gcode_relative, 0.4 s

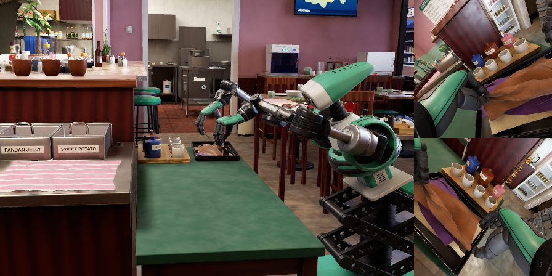R 663 -253 75, -5 7 -100, 97 24 -3, 62, tips 15 8 125, 21 85 125, 4 85 125, -12 86 121, -28 87 109. L 659 -38 67, 28 0 -96, -95 -10 -28, 0, tips 15 -40 124, 22 -51 126, 2 -46 125, -12 -46 121, -28 -49 109. Base. Camera 963 1824 432, -13 -97 -18, -99 13 2

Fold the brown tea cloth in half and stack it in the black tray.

T1 G91 G1 X0.0 Y0.0 Z0.0 A0.0 B0.0 C0.0 S62.0
T2 G91 G1 X10.6 Y1.6 Z0.5 A-0.1 B-3.1 C-0.8 S0.0
